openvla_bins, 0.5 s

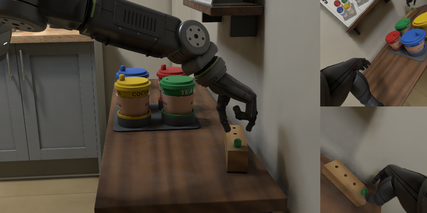R 156 40 783, 7 95 30, 100 -5 -7, 17, tips 12 19 104, 12 60 105, 6 37 62, -8 33 55, -18 33 50. L -151 -248 1354, 2 95 30, -98 -4 18, 81, tips 13 23 96, 18 -102 96, 3 -102 97, -11 -102 95, -23 -97 78. Base. Camera 370, -1 -95 -30

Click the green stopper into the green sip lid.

128 141 132 128 130 129 54 128 128 128 128 128 128 128 128 128 128 128 128 128 128 128 128 128 128 128 128 128 255 128 128 128 128 128 128 128 128 128 128 128 128 128 128 128 128 128 128
